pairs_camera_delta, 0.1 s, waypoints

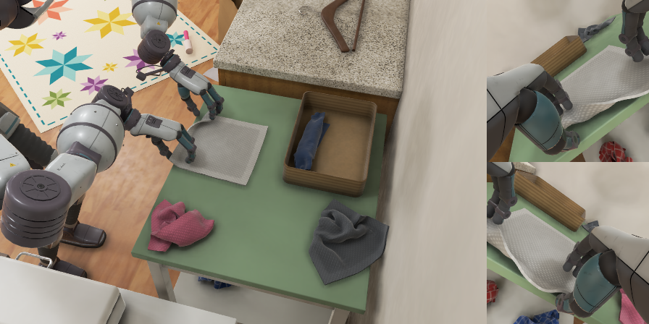R -189 -23 1401, 27 67 69, 93 -1 -36, 44, tips 21 26 153, 30 90 155, 6 90 155. L -125 -159 1518, 25 72 65, -87 -13 48, 43, tips 21 -26 153, 30 -90 154, 6 -90 155. Camera 1079, -1 -65 -76

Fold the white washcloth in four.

R: position x=+1 y=+0 z=+1 rotation rx=+0.0 ry=-0.4 rz=+0.4 thumb thumb_x=+0 thumb_y=+0 thumb_z=+0 index index_x=+0 index_y=+0 index_z=+0 middle middle_x=+0 middle_y=+0 middle_z=+0 | L: position x=+0 y=+0 z=+0 rotation rx=+0.3 ry=-0.2 rz=+0.2 grip=+7 thumb thumb_x=+1 thumb_y=+5 thumb_z=+0 index index_x=+0 index_y=-4 index_z=+0 middle middle_x=+0 middle_y=-5 middle_z=+0
